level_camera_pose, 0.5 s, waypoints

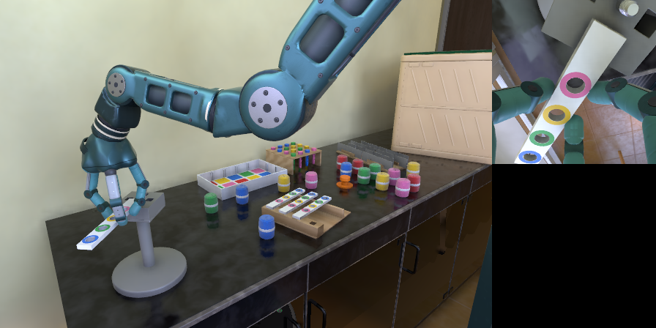R -249 276 548, 7 100 -6, 98 -8 -19, 32, tips 0 -28 153, 19 11 151, -20 12 152. Base. Camera 475, -1 32 95, 100 4 0
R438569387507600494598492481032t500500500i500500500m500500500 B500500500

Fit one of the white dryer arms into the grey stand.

R438569387507600493598492481051t500493499i510505501m492505500
